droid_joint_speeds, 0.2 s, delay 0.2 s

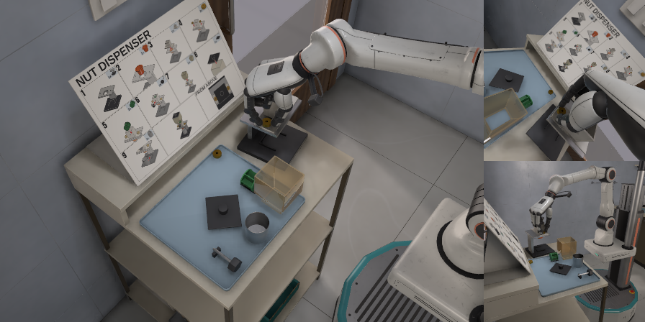R joints -11 1 101 -2 50 -35, 616 159 160, 0 -3 -100, 90 44 -1, 7, tips 19 46 177, 27 84 178, 10 63 99, -14 59 88, -31 58 79. Torso joints 325. Camera 114 838 1138, 38 -45 -81, -76 -65 0

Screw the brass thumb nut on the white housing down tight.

[0.00, 0.00, 0.00, 0.00, 0.00, 0.00, 0.91, -0.015, -0.081, 0.013, -0.006, 0.077, 0.014, 0.000, 0.000, 0.000, 0.000, 0.000, 0.000, 0.000, 0.000, 0.000, 0.000]
